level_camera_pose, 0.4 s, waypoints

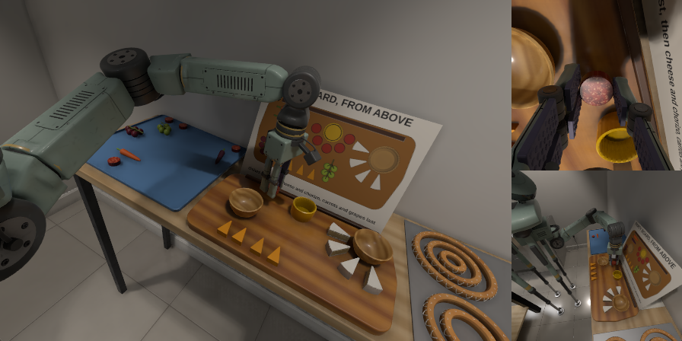R 106 358 445, -1 100 0, 72 1 70, 30. Base. Camera 435, 10 58 81, 99 -16 0
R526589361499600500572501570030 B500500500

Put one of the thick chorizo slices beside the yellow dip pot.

R534598357500600500573500568024
